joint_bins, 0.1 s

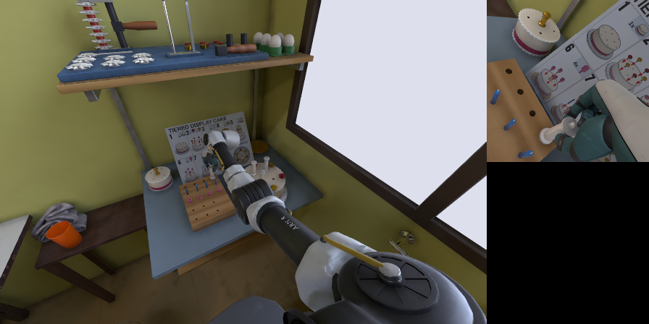R joints 56 7 42 24 -65 -33, 690 -256 112, 1 1 -100, 91 42 1, 5, tips 15 32 124, 15 61 125, 6 44 74, -10 40 66, -21 40 59. Torso joints 436. Base. Head -32 40. Camera 66 -49 699, 65 -40 -65, -53 -85 0

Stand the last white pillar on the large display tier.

128 128 136 127 121 131 0 128 130 127 128 127 127 128 128 128 128 128 128 128 128 128 128 128 128 128 128 128
